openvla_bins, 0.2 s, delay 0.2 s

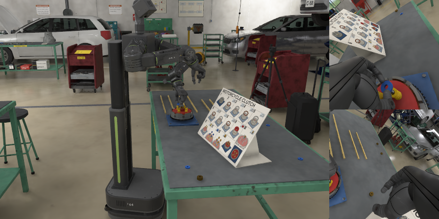R 186 -160 1670, 0 95 31, 75 -21 63, 15, tips 13 20 104, 13 58 105, 5 36 62, -8 34 55, -18 33 50. L 92 -33 1832, -8 96 28, -53 -28 80, 9, tips 15 -24 90, 15 -53 91, 5 -38 53, -9 -36 47, -18 -35 42. Base. Camera 1504, 0 -95 -31

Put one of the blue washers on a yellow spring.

128 128 128 128 128 128 47 128 128 128 128 128 128 128 128 128 128 128 128 128 128 128 127 132 130 130 128 128 0 128 128 128 128 128 128 128 128 128 128 128 128 128 128 128 128 128 128
